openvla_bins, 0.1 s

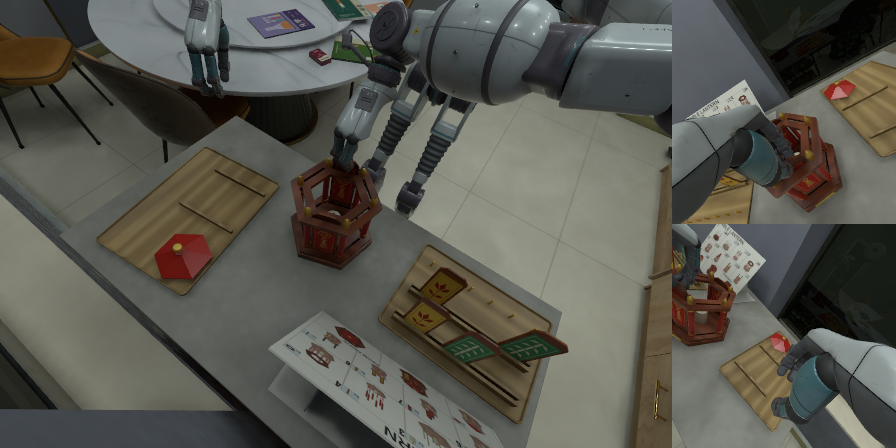R -277 -337 714, -9 52 85, -19 83 -53, 38, tips 22 29 153, 34 87 155, 9 88 155. L 26 -146 676, -11 55 83, 40 -74 54, 0, tips 22 -47 153, 34 -68 154, 11 -65 153. Base. Camera 704, 9 -53 -85

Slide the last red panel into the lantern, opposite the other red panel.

128 128 128 128 128 128 81 128 128 128 128 128 128 128 128 128 128 128 128 128 127 128 0 128 128 128 128 128 128 128 128 128 128 128 128
